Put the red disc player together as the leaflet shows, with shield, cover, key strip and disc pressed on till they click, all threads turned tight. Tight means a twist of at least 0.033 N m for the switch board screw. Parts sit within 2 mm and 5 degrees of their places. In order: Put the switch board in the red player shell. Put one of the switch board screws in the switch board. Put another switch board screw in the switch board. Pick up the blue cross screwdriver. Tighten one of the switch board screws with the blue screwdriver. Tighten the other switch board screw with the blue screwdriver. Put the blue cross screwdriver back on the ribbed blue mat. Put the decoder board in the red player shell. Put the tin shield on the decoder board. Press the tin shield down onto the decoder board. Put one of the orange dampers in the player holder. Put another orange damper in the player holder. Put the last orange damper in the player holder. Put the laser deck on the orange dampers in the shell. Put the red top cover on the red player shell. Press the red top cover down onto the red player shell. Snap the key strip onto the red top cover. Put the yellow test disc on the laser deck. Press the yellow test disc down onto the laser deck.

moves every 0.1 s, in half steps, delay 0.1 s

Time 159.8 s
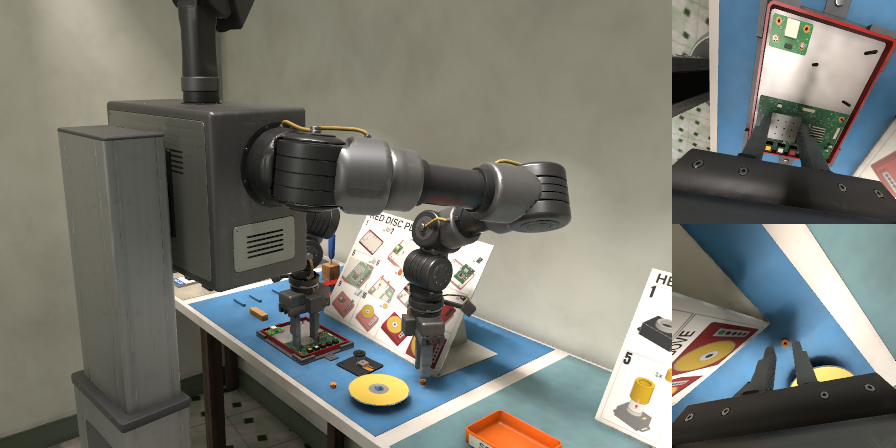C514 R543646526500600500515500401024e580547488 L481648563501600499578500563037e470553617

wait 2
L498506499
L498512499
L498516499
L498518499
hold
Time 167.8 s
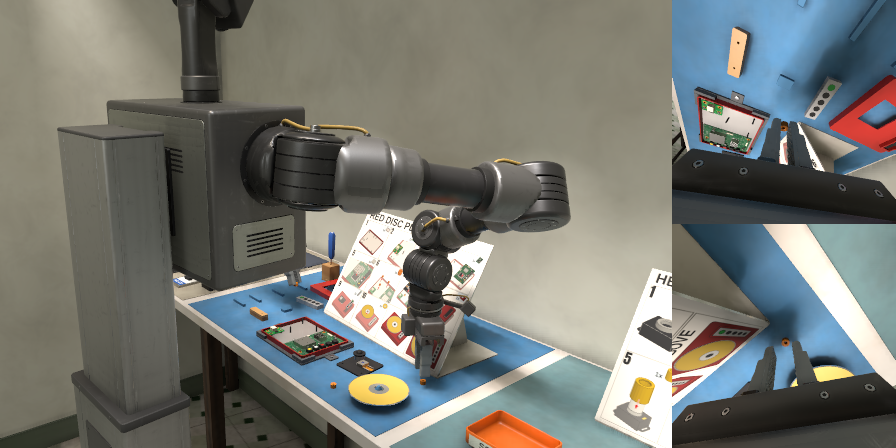C514 R543646526500600500515500401024e580547488 L473633612526594477567499574010e405539651

L528510396497528501500
L521528420500522500500
L512546447500514500500
L506552473
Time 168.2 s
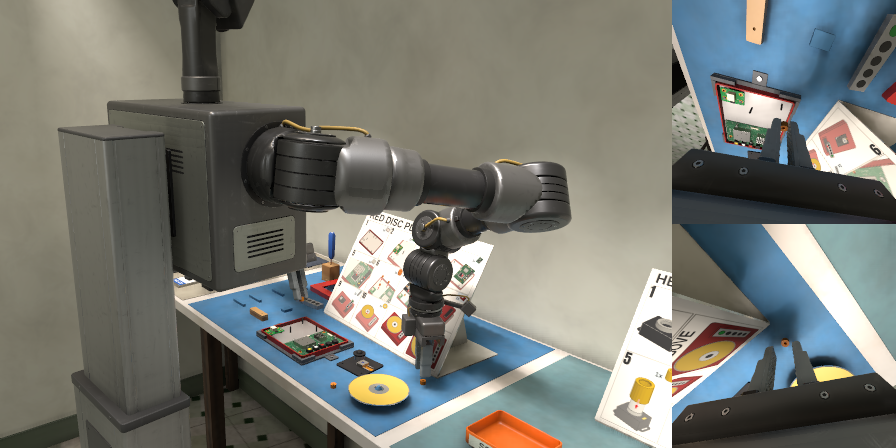C514 R543646526500600500515500401024e580547488 L477638595521594474578500563010e419545649

L502546492
L500528500
hold
L500500500
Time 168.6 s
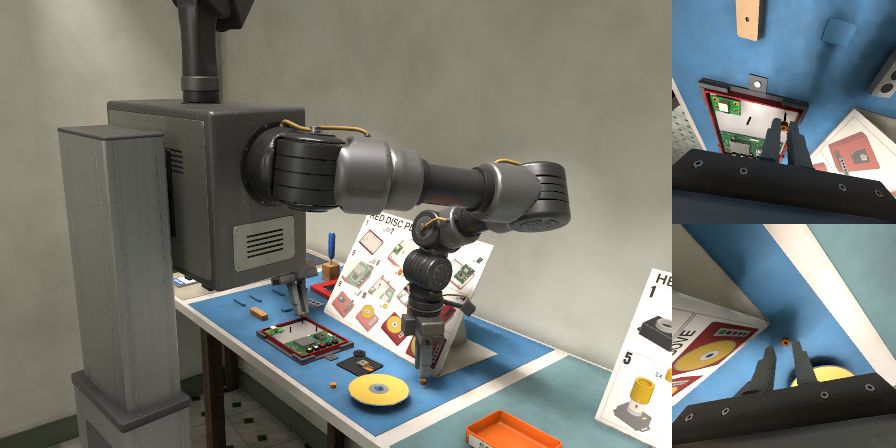C514 R543646526500600500515500401024e580547488 L478644594522594473578500563010e420550648

hold
hold
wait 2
L500504500
L500508500500502500500
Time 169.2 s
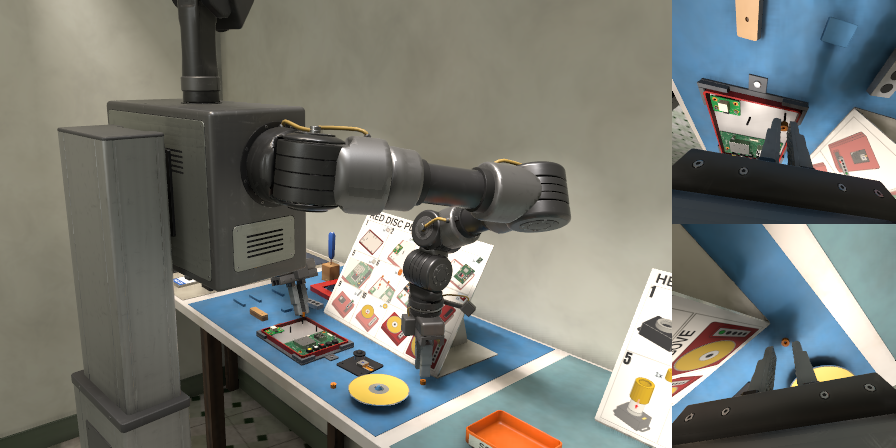C514 R543646526500600500515500401024e580547488 L478644594522594473578500563010e420550648

L500510500
L500510500
L498510499
L498512499
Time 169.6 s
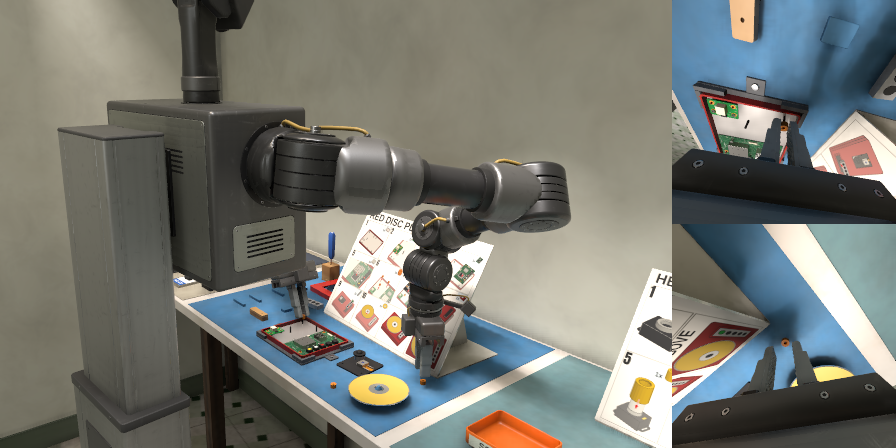C514 R543646526500600500515500401024e580547488 L478646594521594473579500562010e420552647

L498512499
L500512500
L500510500
L501510498e507498500
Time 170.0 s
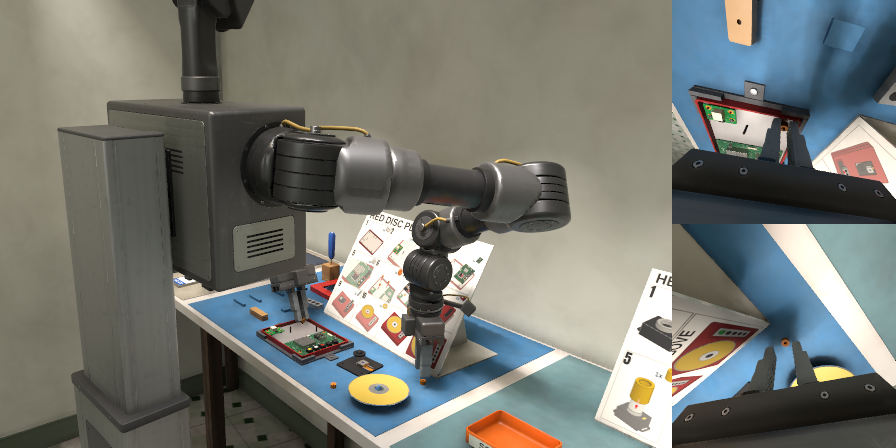C514 R543646526500600500515500401024e580547488 L477648594521594473579500562010e420553647

L501510498e505502499
L500508500
hold
L500500500
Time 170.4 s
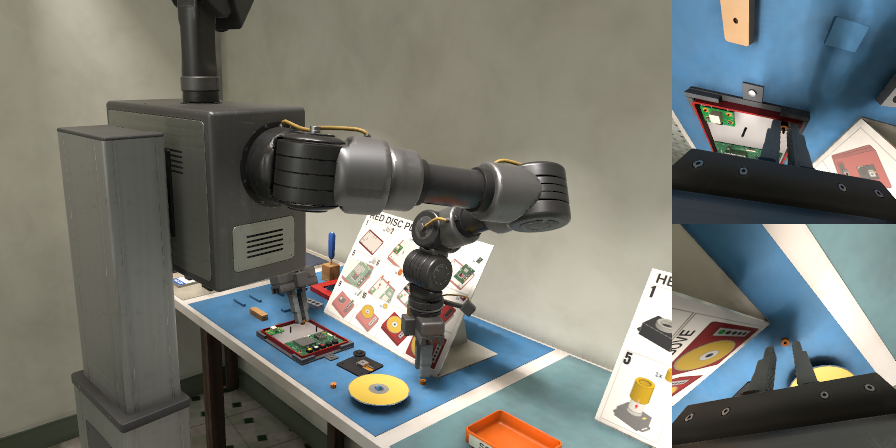C514 R543646526500600500515500401024e580547488 L478649594522594473579500562010e420553647

hold
hold
hold
hold
hold
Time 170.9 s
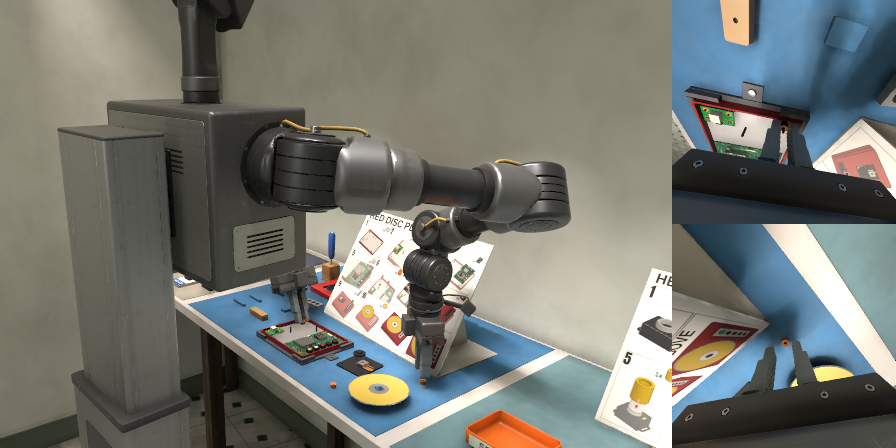C514 R543646526500600500515500401024e580547488 L478649594521594473579500562010e420553647

L498500499500500500510
L498500499500500500504
hold
L500500500
R500506500 L502488501
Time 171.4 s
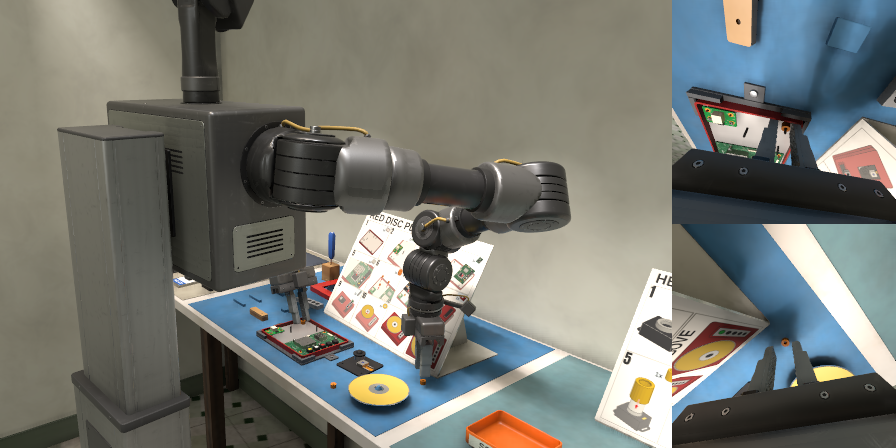C514 R543646526500600500515500401024e580547488 L477649594521594473578500562014e420553647

R501514498 L502466501
R502522497 L500450500
R502522497 L500446500
R499520497 L500458500
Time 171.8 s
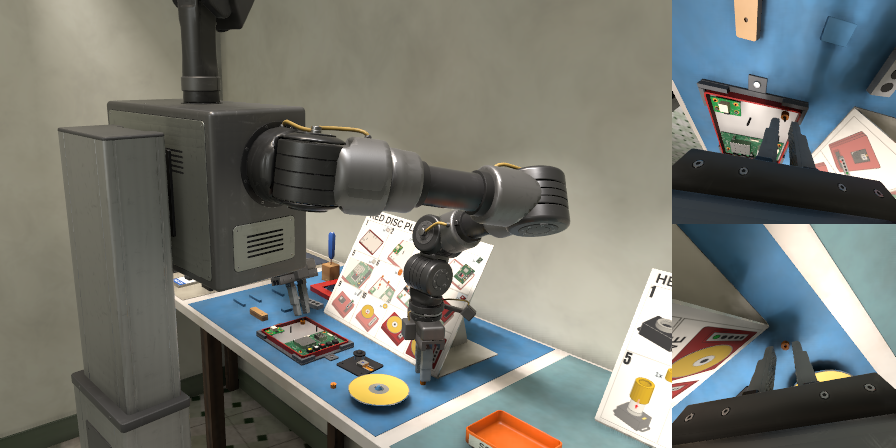C514 R543649526500600500515500401024e579549487 L477641594522594473579500562014e420548648

R500516500
R500510500 L498496499499500502500
hold
L500500500
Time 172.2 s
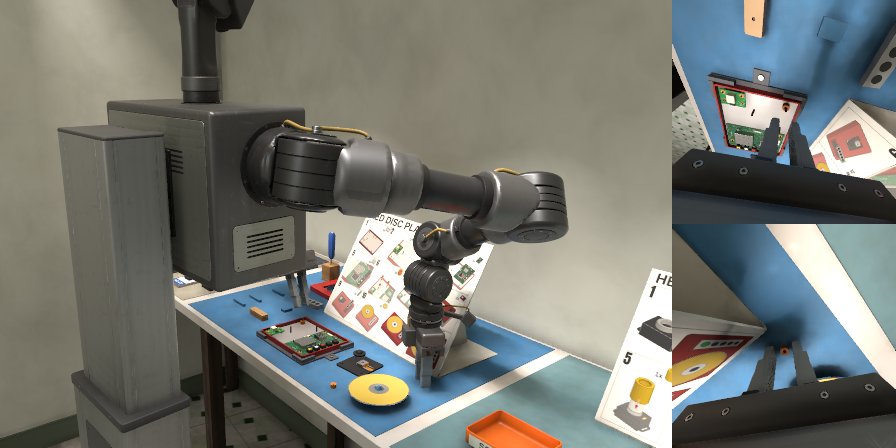C514 R543652526500600500515500401024e579551487 L477639594521594473578500562014e420546648

hold
R500500500500500500476
hold
hold
hold
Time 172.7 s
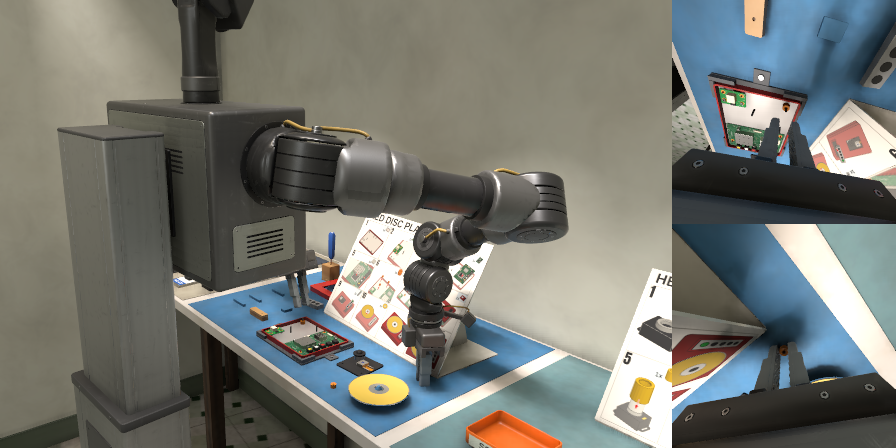C514 R543652526500600500515500401011e579551487 L477639594521594473578500562014e420546648

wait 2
R498478499 L486492513503500502500
R496456502500502500500 L471484530508500507500e487470506
R478438522500512500500 L450472550513500510500e477454508
R457440542500522500500 L438466564517500514500
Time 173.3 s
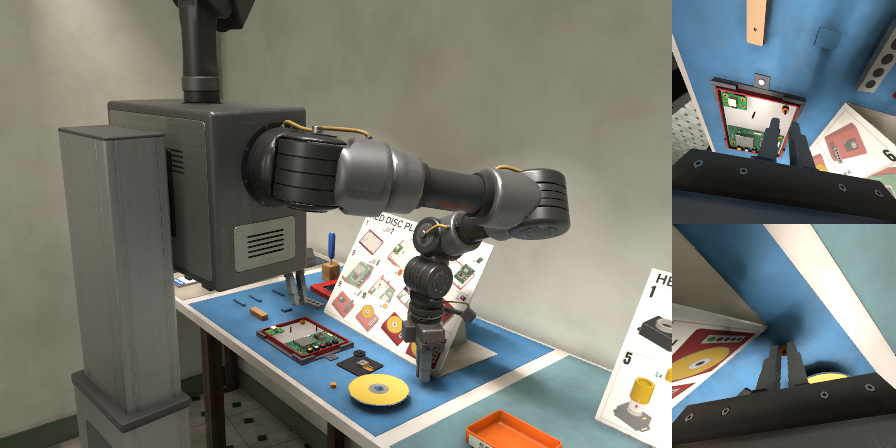C514 R543646526500600500514500401010e579546488 L474637598519595476578500562014e417541650

R435450564498532499500 L427466575521500516500
R424462576498538499500 L421474581522500517500
R418472582500542500500e442472617 L422484580522500517500
R418476582500544500500e434466614 L428490574520500518500
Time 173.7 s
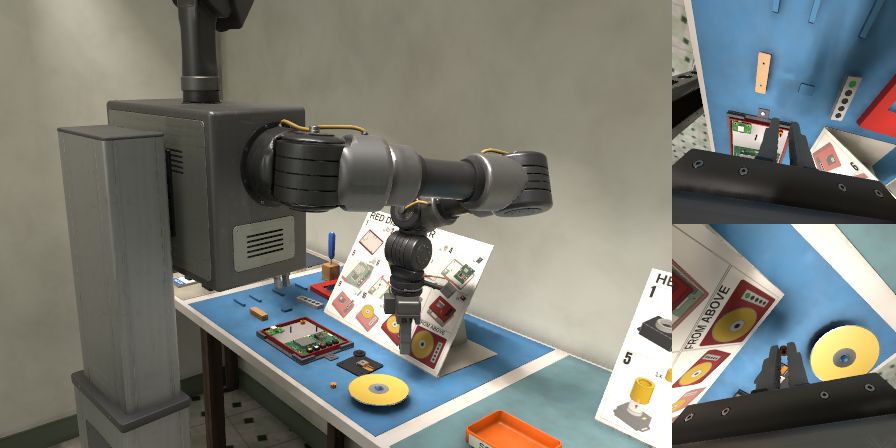C514 R530637539500600500492500400010e572542508 L460631613509599489578500562014e408533651

R417480579500544500500e431474603 L444494558515500513500
R416482581500544500500e429492591 L458496541513500510500
R417488584502544501500e423498585 L478498522
R417494584502544501500e414486584 L493500508502500504500
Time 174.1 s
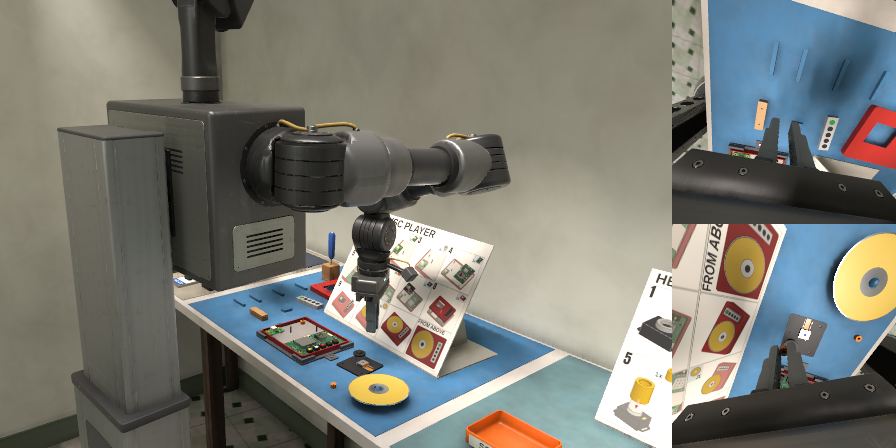C514 R514633555500600500462500407010e558539527 L450630623501600499578499562014e404531651

R418500582502542501500e411492578
R417502584500542500500e409502570
R416506581500544500500e410518559
R420508579502542501500e409522554
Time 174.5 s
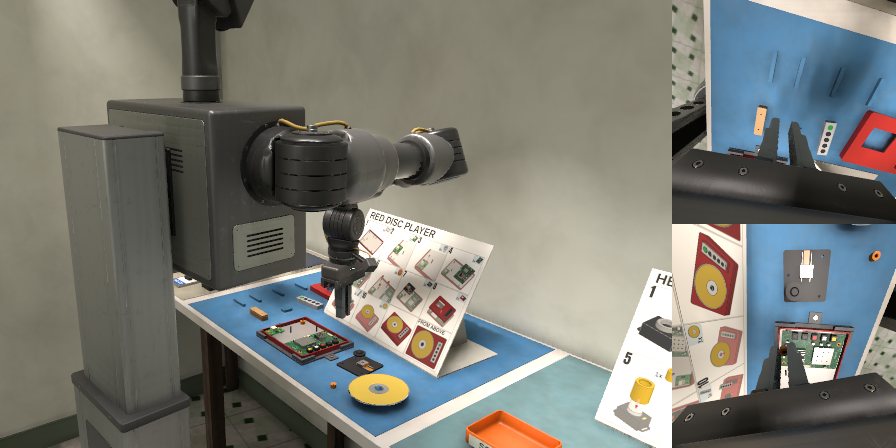C514 R498633572500600499437500422010e540539542 L450630624500600500578500562014e404531651

R434526563502534501500
R456544544502522501500
R479554520503512499500
R496546507e487544499
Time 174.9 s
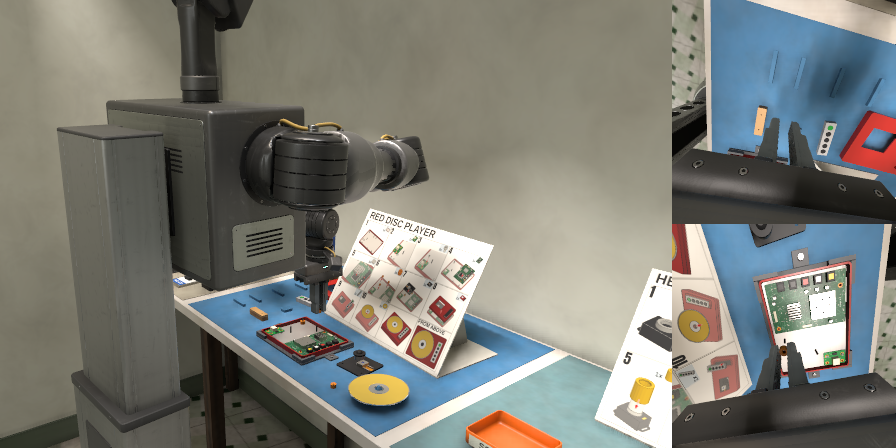C514 R487639583500600500422499437010e528545547 L449630624500600500578500562014e404531651

R501530498
R501512498500500500500
hold
hold
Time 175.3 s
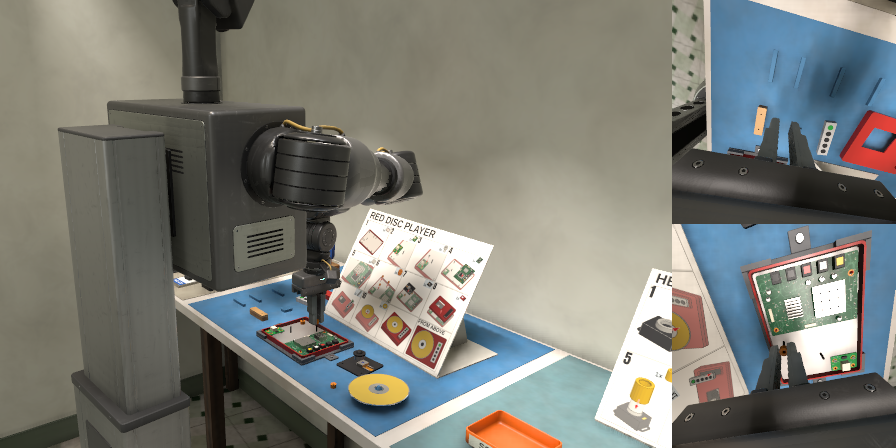C514 R486644583500600501422500438010e527549547 L450630624500600500578500562014e404531651

hold
R500502500
R500504500
R501508498
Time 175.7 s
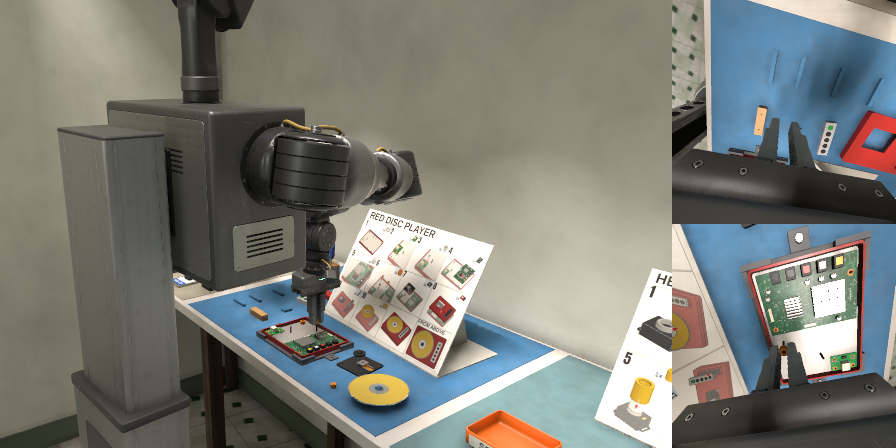C514 R486645584500600500422500438010e527550547 L450630624500600500578500562014e404531651

R501510498
R500512500
R500512500
R500512500
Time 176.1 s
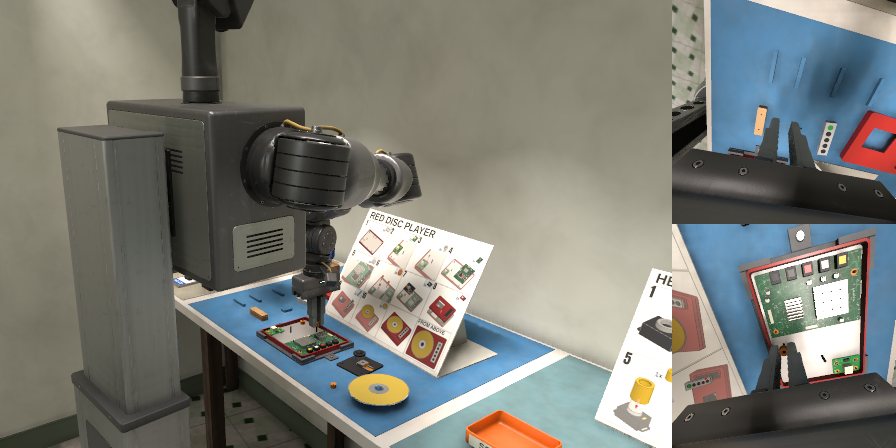C514 R486647584500600500422500438010e527551547 L450630624500600500578500562014e404531651

R500510500
R500510500
R500510500
R500512500
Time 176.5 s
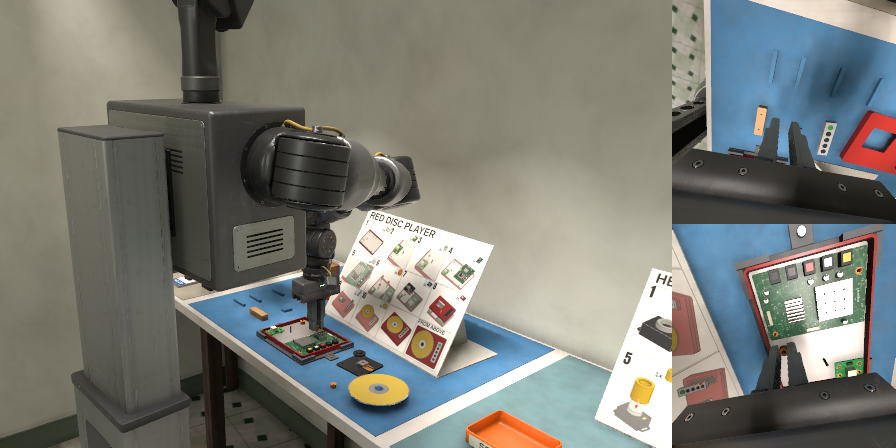C514 R486649584500600500422500438010e526552547 L450630624500600500578500562014e404531651

R500510500
hold
R500500500
hold
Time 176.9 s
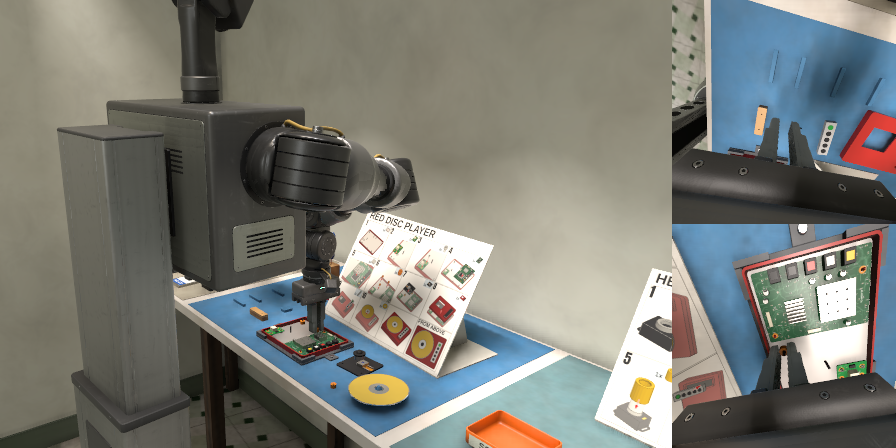C514 R486650584500600501422500438010e526553547 L450630624500600500578500562014e404531651

hold
hold
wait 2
R500500500500500500510
R500500500500500500504
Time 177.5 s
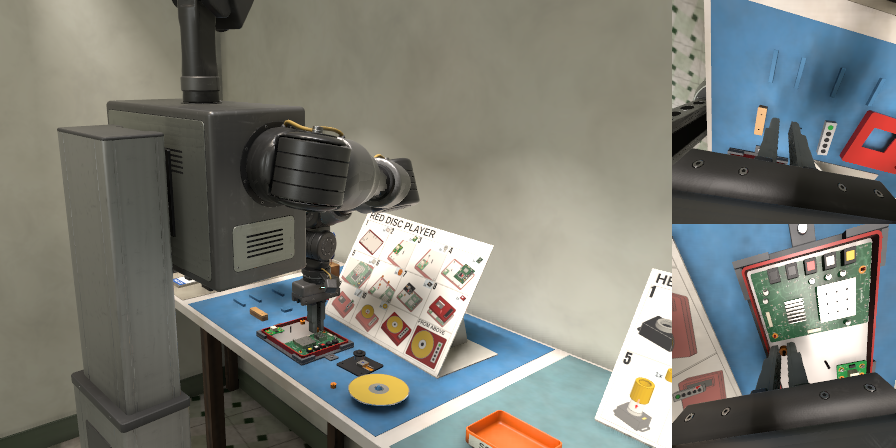C514 R486650584500600500422500438010e526553547 L450630624500600500578500562014e404531651

hold
R503500502
R501496498
R501484498
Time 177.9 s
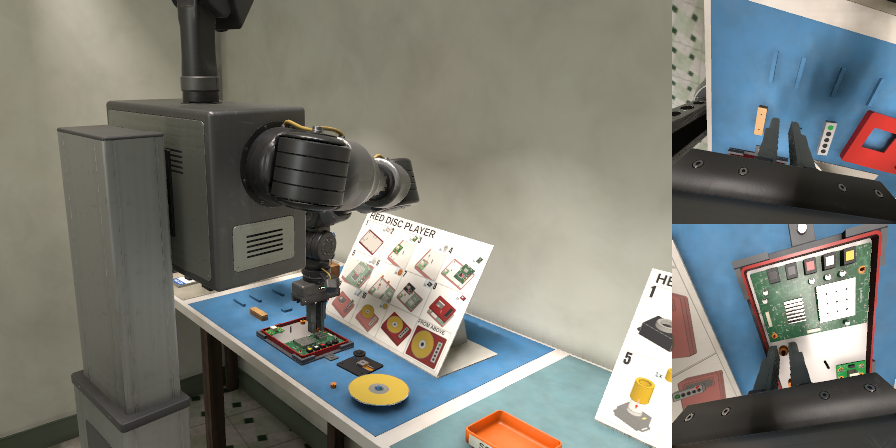C514 R486650584500600500422500438014e526553547 L450630624500600500578500562014e404531651

R500468500
R500456500
R500452500
R500460500
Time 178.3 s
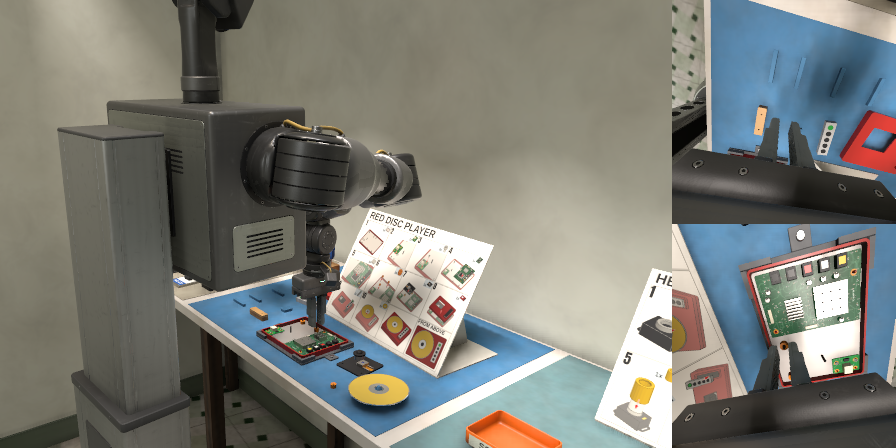C514 R486643583500600500422500438014e528548547 L450630624500600500578500562014e404531651

R500472500
R499486497
hold
hold
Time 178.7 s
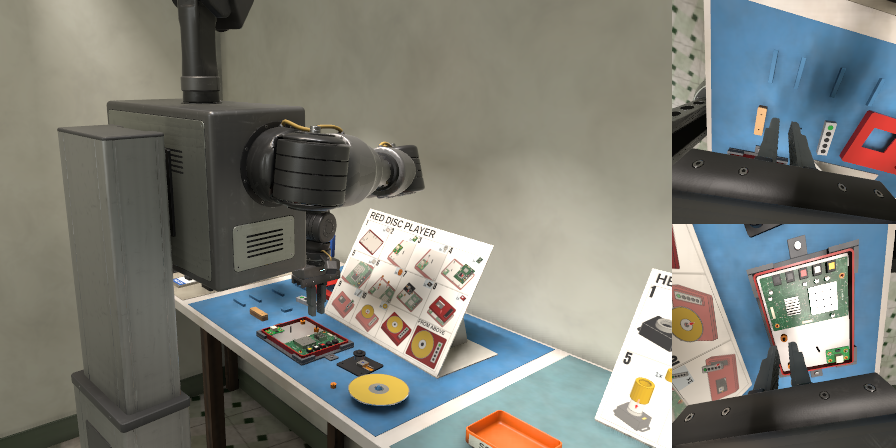C514 R486639583500600500422500438014e529546547 L450630624500600500578500562014e404531651

hold
R500500500
hold
B500500492
B501500475
R503500499 L503500499 B501500457
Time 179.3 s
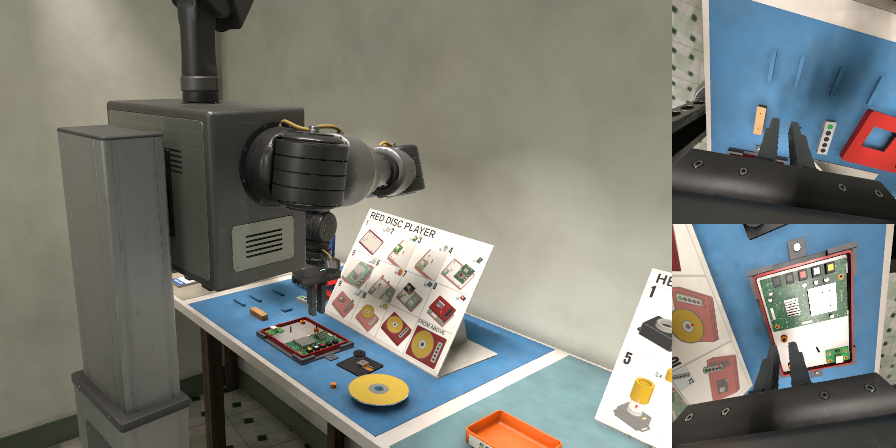C514 R488638582500600500420500440014e530546544 L453630624500600500580500560014e409531652

B502500447
L506498497 B502500449
B501500461
B500500481
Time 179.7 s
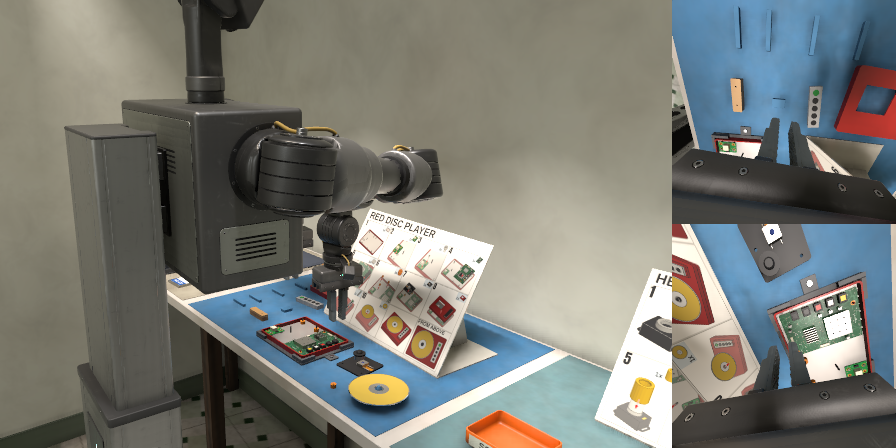C514 R501639573500600500412500452014e536546531 L472630619499600500588501548014e431531654

L492500502
hold
hold
hold
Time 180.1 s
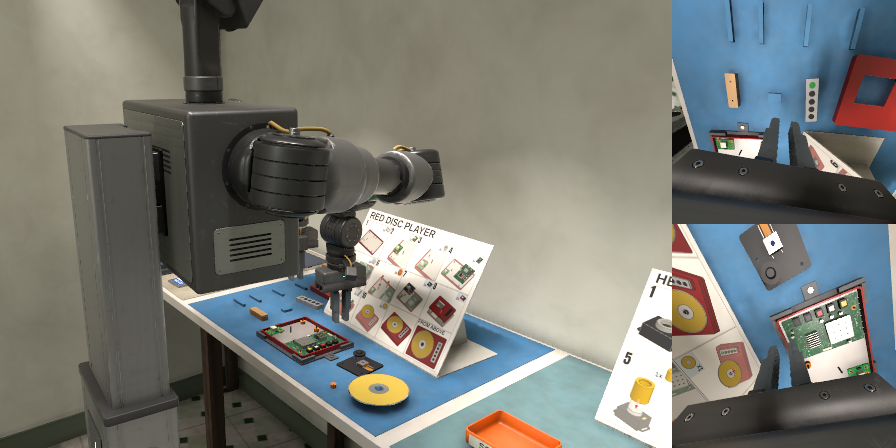C514 R501639573500600500412500452014e536546530 L472630620500600500588500548014e432531654

hold
hold
hold
R509494484500498500540 L504500481500504500509
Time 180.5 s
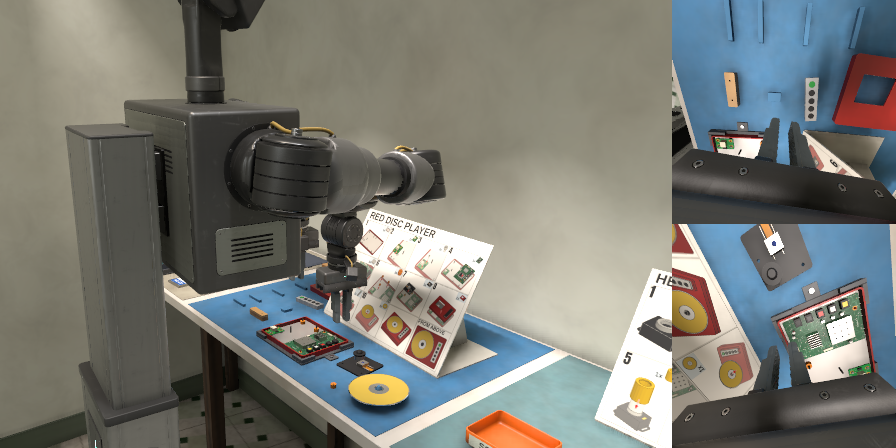C514 R501639573500600500412500452014e536546530 L472630619500600500588500548014e432531654

R524490466500498500540 L512498459500510500500
R544482440500496500540e556470463 L521496427500518500500
R557478422500496500540e567458451 L529494406500524500500
R564472410500494500540e574458439 L530494392500528500500
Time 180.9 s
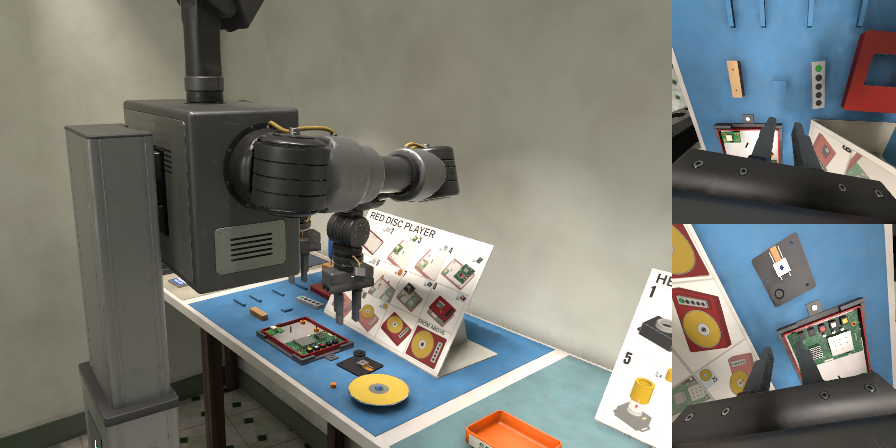C514 R508636563500600501413501450046e546541523 L475629607500600500592500538023e444531651

R563474407499494502530e576468428 L529494390500528500500
R563476407499492502500 L530498388500528500500
R563478407499492502500 L530500388500528500500
R564482405500494500500 L532502389500528500500
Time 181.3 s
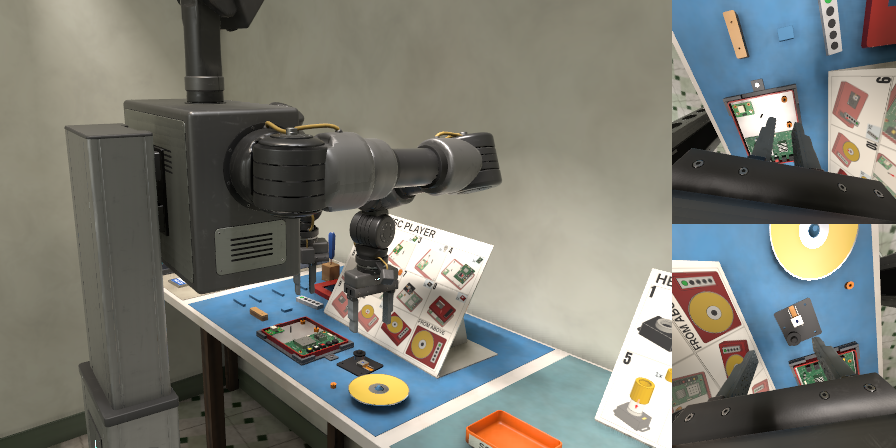C514 R520631545500600501416500446076e560536508 L481629586500600500598500520023e467533638

R567486405498494499500 L530504388500530500500e612506405
R567492405498494499500 L530506388500530500500e602512399
R566496406498492499500 L530510388500528500500e591518393
R564500405500494500500 L530514388500528500500e581520392
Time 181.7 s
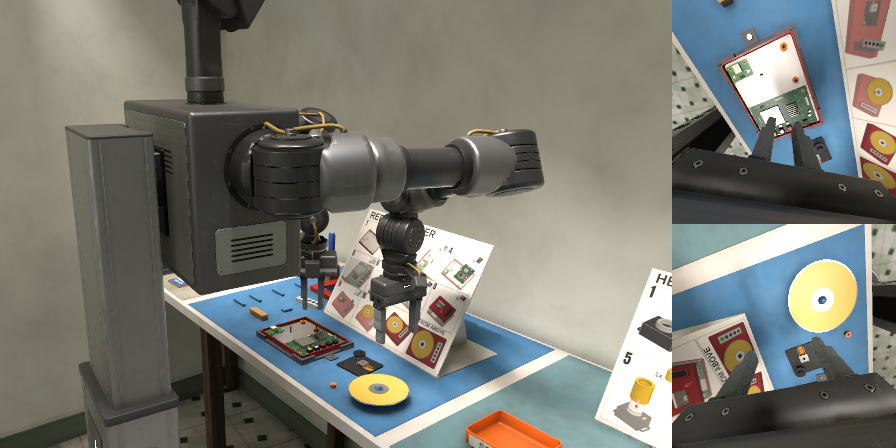C514 R533629526500600501418501443076e571533488 L486630564500600500600500500023e488536618

R566502406500494500500 L529516390500528500500e576498380
R562504409499494502500 L531520391500528500500e565496378
R557504417500494500500 L530522392500528500500e552508387
R544504435498496499500 L530522392498528499500e538526395
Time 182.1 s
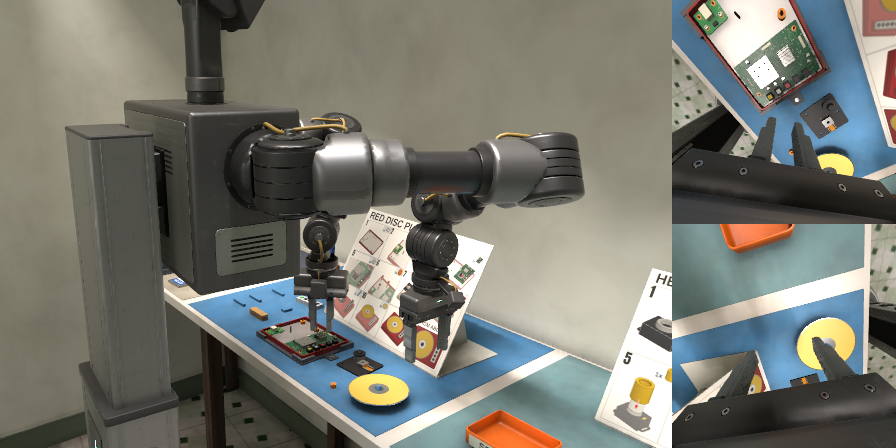C514 R545629508500600501421500439076e577532465 L492634542499600501598501481023e500537595

R529502457498496499500 L528524396498528499500e527540405
R514500480 L523532407498524499500e518544416
L520538426498518499500e511538428
L511544458500510500500
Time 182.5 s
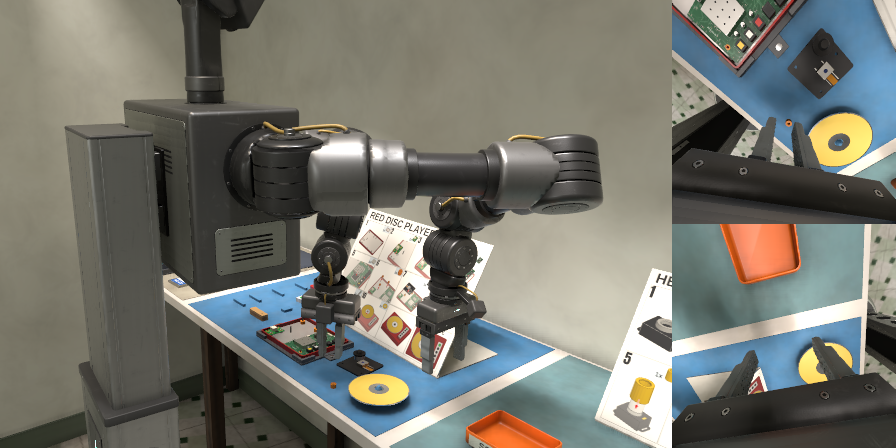C514 R549630502500600500422500438076e578532457 L496640523499600500594501465023e504544577

R500500500 L505542484
L500528500
hold
hold
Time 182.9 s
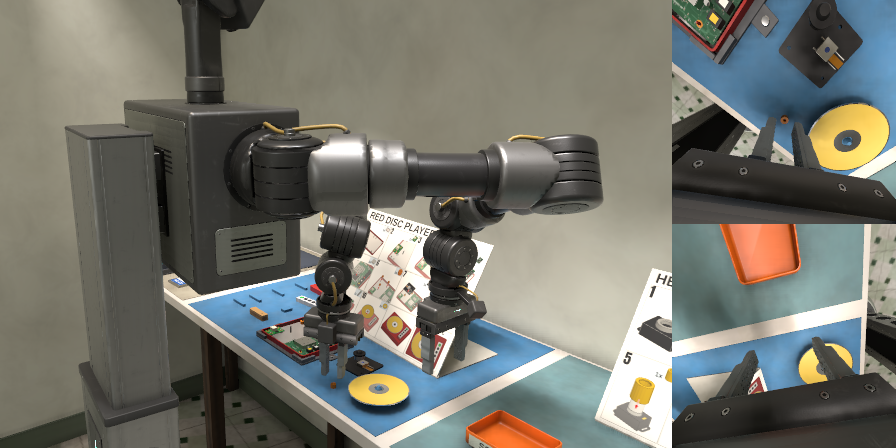C514 R549630502500600500422500438076e578532457 L497646521499600500593501464023e504549575

L500500500
hold
hold
L500510500
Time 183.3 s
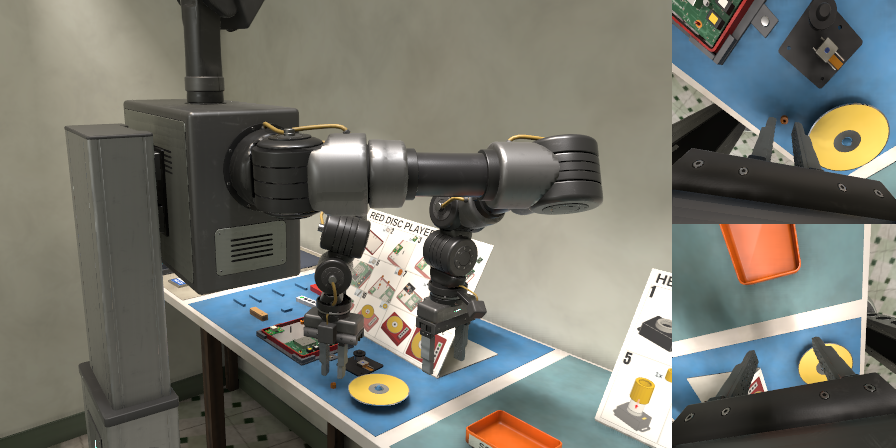C514 R549630502500600500422500438076e578532457 L497646521499600500593501464023e504549575

L498520499
L498526499499502497500
L500522500e493530505
L500518500e491534508
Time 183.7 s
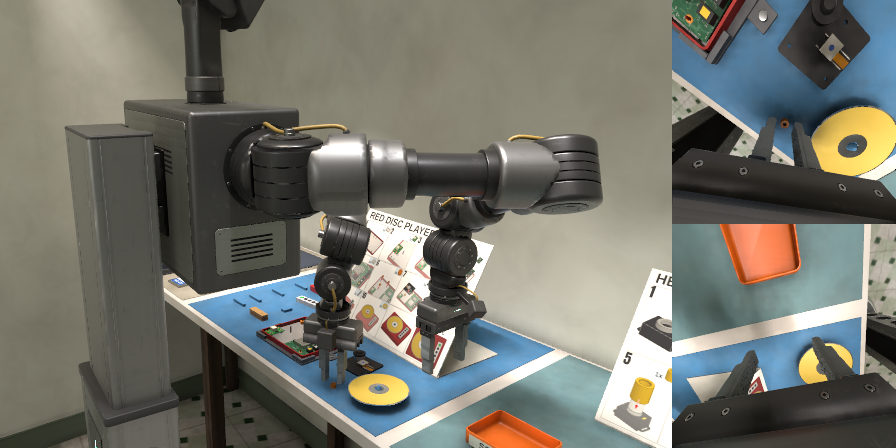C514 R549630502500600500422500438076e578532457 L497650521500600500593500463023e503553575

L500512500e492530507
L498508499e495516504
Le497508501
hold
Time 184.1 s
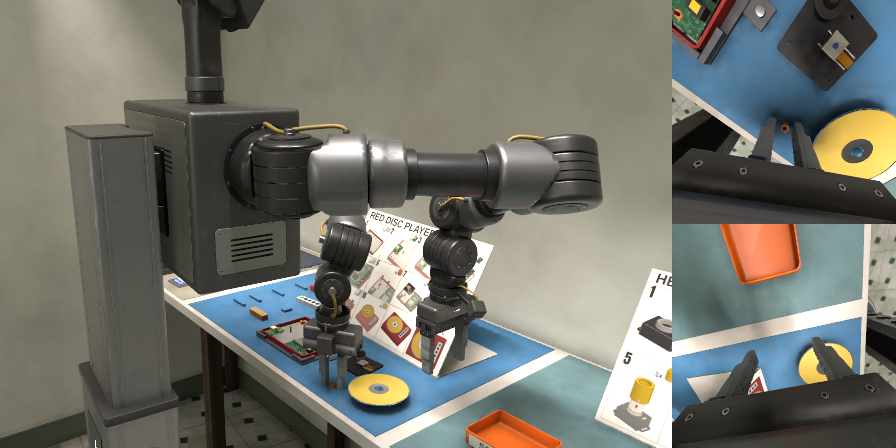C514 R549630502500600500422500438076e578532457 L497652521501600500593499463023e502557576

L500500500500500500477
hold
hold
hold
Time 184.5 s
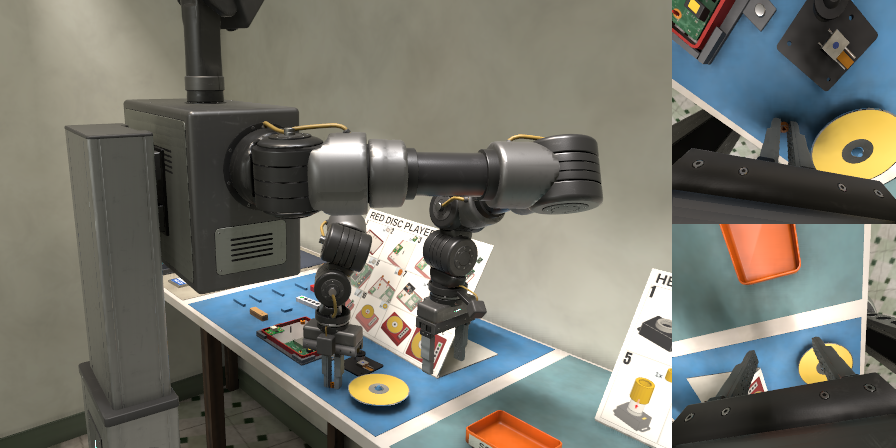C514 R549630502500600500422500438076e578532457 L497652521500600500593499463011e502557576

hold
hold
L500478500
L498456503
L489440524500506500500
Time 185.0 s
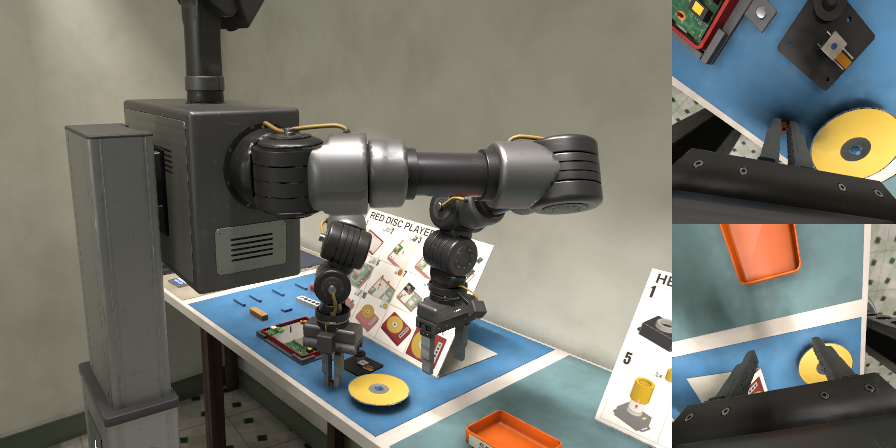C514 R549630502500600500422500438076e578532457 L497648521501600500593499463011e503554576

L476438549502512501500
L466446575500518500500e493446572
R499500502 L459458592499522502500e487434578
L455470601499524502500e479438585
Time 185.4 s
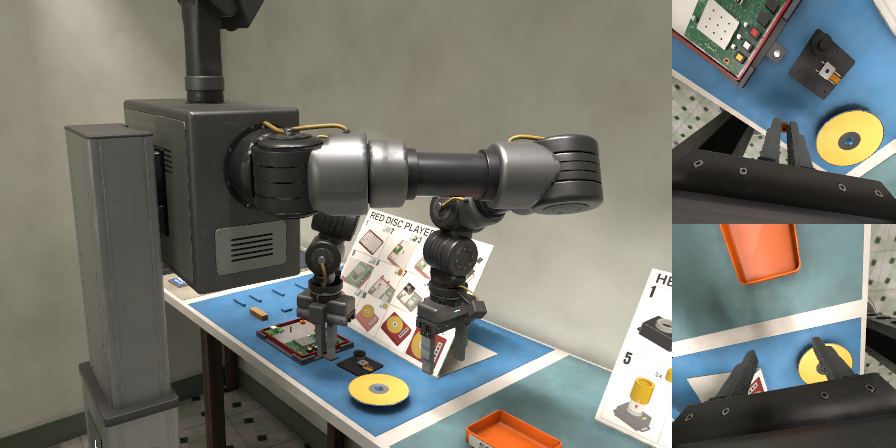C514 R549630502500600500422500438076e578532457 L491637534501600500588499453011e502543588

L454474603501526503500
L453480602502526501500
L453486602502526501500
L451494605500526500500
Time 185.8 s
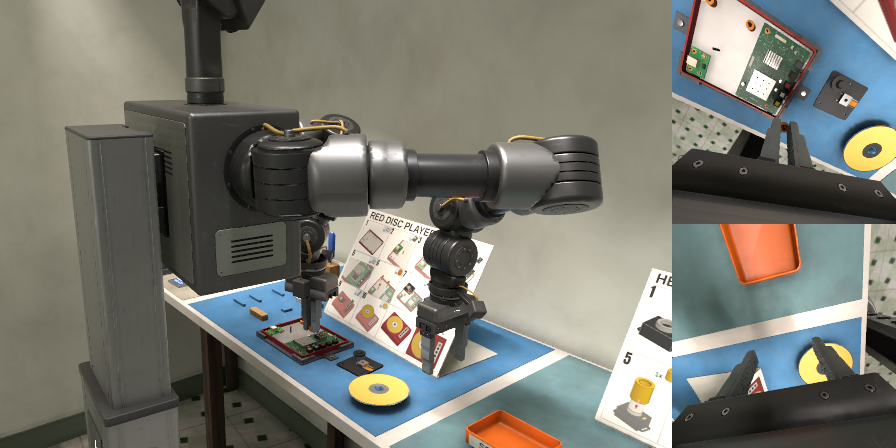C514 R549630502500600500422500438076e578532457 L483633554501600500579499438011e495536607

L451502605499526502500
L453506602500526500500
L455512599502526501500
L465528577502520501500
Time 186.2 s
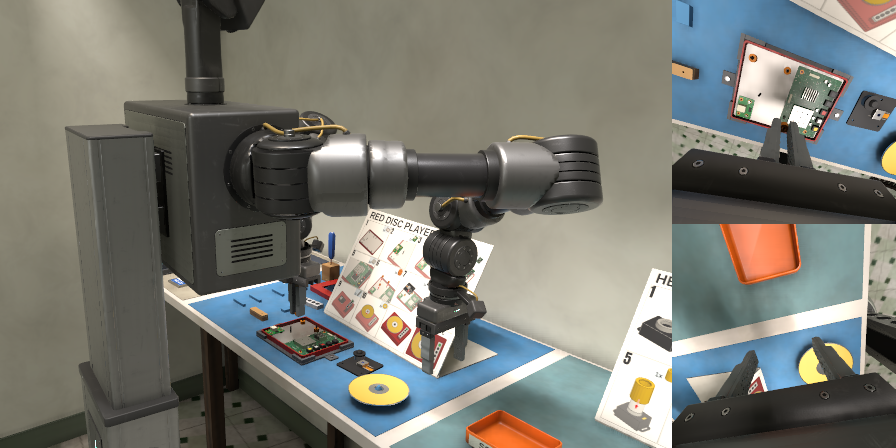C514 R549630503500600500422500438076e578532457 L474634574500600499567499425011e478538629

L477546552502512501500
L488552525500506500500
L498546508
L500528500
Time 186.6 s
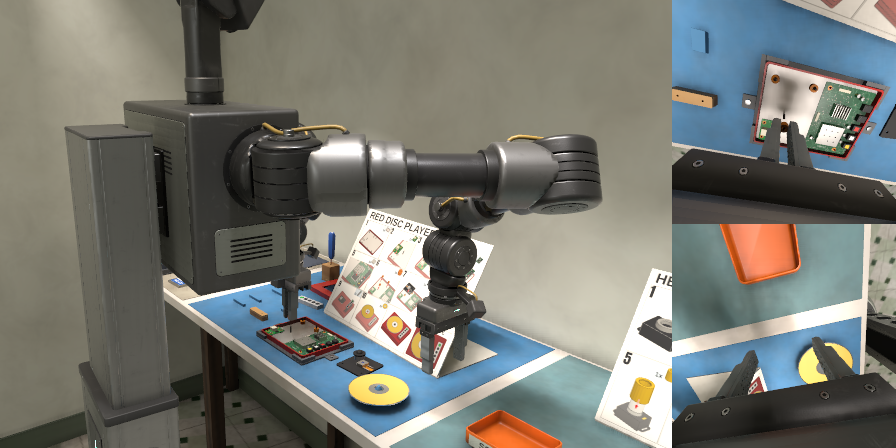C514 R549630502500600500422500438076e578532457 L471642581500600500562500422011e470544636

hold
L500500500
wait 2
L500500500
L500502500
L499506502
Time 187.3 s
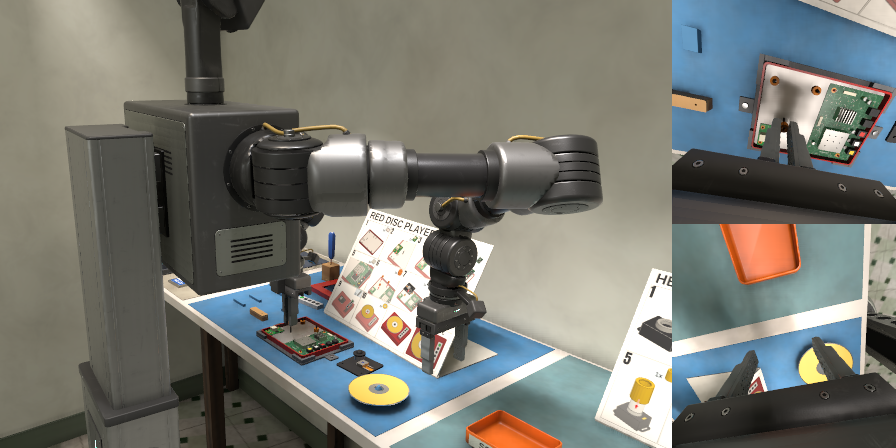C514 R549630502500600500422500438076e578532457 L471644581500600500562500422011e468547636

L499510502
L500512500
L500512500
L500512500
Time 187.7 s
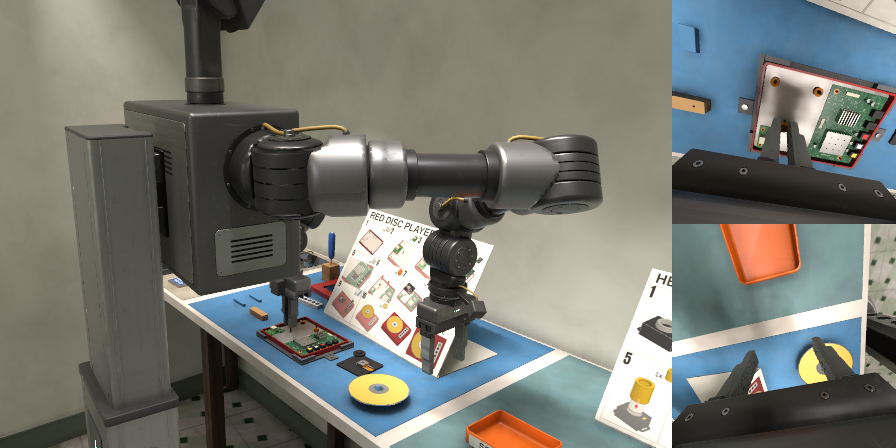C514 R549630502500600500422500438076e578532457 L471646582500600500562500422011e467549636

L500512500
L498512499
L498512499
L500512500
